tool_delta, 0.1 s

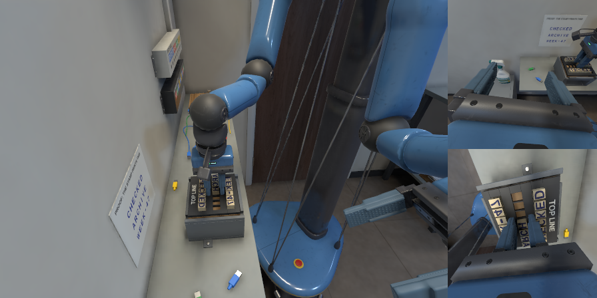R -38 435 416, 0 100 0, -100 0 -6, 25. L 173 260 146, -91 42 -6, 1 16 99, 94. Base. Camera 552, -2 59 80, 100 3 0

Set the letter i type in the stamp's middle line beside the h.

R482500483500500500505 L500500500 B500500500
